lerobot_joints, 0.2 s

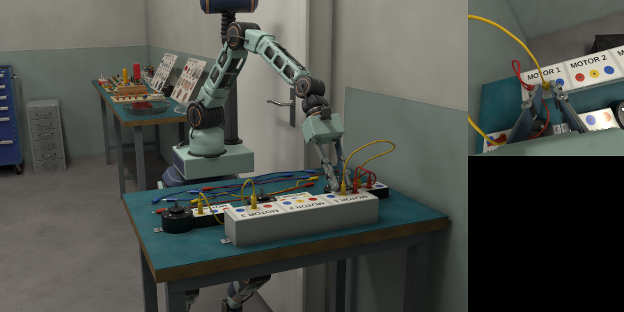R joints -23 33 -8 86 -14 26 28, 721 169 919, 61 1 -79, 2 -100 0, 22. Torso joints 218. Base. Camera 1827 -480 1333, -92 30 -26, 32 95 -2
{"j1.pos": -23.1, "j2.pos": 32.7, "j3.pos": -7.7, "j4.pos": 86.2, "j5.pos": -14.1, "j6.pos": 25.5, "j7.pos": 27.6, "grip.pos": 16, "t1.pos": 218.5, "forward.pos": 0.0, "left.pos": 0.0, "turn_left.pos": 0.0}

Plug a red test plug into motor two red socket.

{"j1.pos": -23.3, "j2.pos": 32.7, "j3.pos": -8.0, "j4.pos": 86.5, "j5.pos": -14.2, "j6.pos": 25.1, "j7.pos": 27.8, "grip.pos": 17, "t1.pos": 218.5, "forward.pos": 0.0, "left.pos": -0.2, "turn_left.pos": 0.0}
